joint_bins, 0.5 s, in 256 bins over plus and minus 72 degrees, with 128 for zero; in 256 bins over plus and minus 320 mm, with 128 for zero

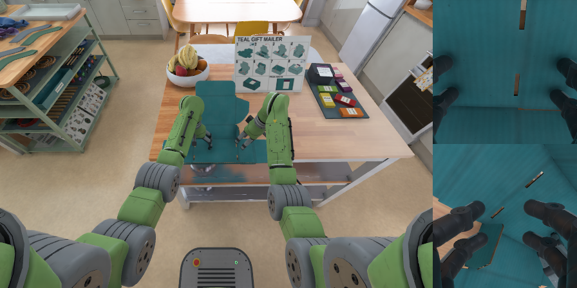R joints 0 9 39 64 148 133 1, 578 -128 75, 11 28 -95, -71 69 12, 36, tips 18 -26 147, 18 26 146, -18 26 146, -18 -27 147. L joints -12 20 43 32 38 -115 -40, 600 90 17, 1 0 -100, -1 100 0, 99, tips 18 58 147, 18 -58 146, -18 -57 146, -18 58 147. Torso joints 797. Base. Head 0 55. Camera 101 -1 733, 58 0 -82, 0 -100 0

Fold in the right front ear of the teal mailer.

143 84 158 150 111 157 96 58 128 130 127 128 125 127 128 125 127 128 132 127 128 128 128 128 128 128 128 199 128 128 128 128 128 128 128 128 128 128 128 128 128 128 128 128 128 128
